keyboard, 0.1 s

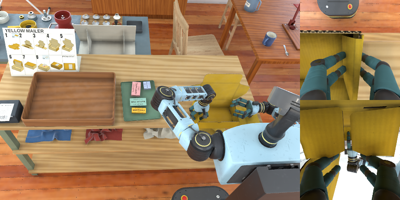R 570 1175 861, -100 4 -5, 5 -2 -100, 46, tips 18 -32 131, 19 31 131, -19 31 131, -19 -31 131. L 361 1235 839, -3 100 1, -100 -3 -5, 19, tips 19 20 129, 19 -15 128, -19 -16 128, -19 19 129. Base. Camera 1275, 5 79 61, 100 -7 0

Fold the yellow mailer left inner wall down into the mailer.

R> z3 L> a1 w1 x15 index 0 2 -1 middle 0 3 -1
